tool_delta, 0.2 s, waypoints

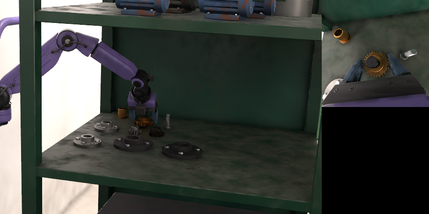R -38 501 1913, 8 80 59, 99 0 -14, 72. Camera 1514, 1 23 97, 100 -5 0

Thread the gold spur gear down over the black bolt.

R499500502500500500516
